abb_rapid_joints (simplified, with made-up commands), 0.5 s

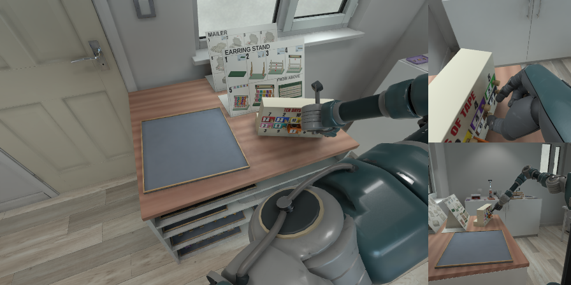R joints 49 120 -97 108 -146 60 2, 147 -734 928, 39 -51 -77, -80 -60 0, 13, tips 15 27 124, 15 66 125, 7 44 74, -10 40 66, -21 39 59. Torso joints 700. Base. Head -50 48. Camera 101 -67 1420, 43 -51 -74, -77 -64 0
MoveAbsJ [49.3,120.4,-97.1,107.5,-145.5,60.1,1.9], v10, fine, tool0;
g_MoveTo 13.1;
Set_thumb [15.2,26.8,124.4];
Set_index [15.0,66.0,125.1];
Set_middle [6.5,43.8,74.2];
Set_ring [-9.8,40.3,65.9];
Set_little [-21.4,39.1,59.3];
Set_torso [699.9];
Set_base [0.0,0.0,0.0];
Set_head [-50.0,47.7];

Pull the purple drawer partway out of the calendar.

MoveAbsJ [49.3,119.5,-97.1,106.3,-145.2,59.7,1.7], v10, fine, tool0;
g_MoveTo 13.0;
Set_thumb [14.6,26.8,123.8];
Set_index [14.7,66.5,125.1];
Set_middle [5.7,43.8,73.9];
Set_ring [-9.9,40.3,66.0];
Set_little [-21.2,39.1,59.4];
Set_base [0.1,-0.1,0.0];
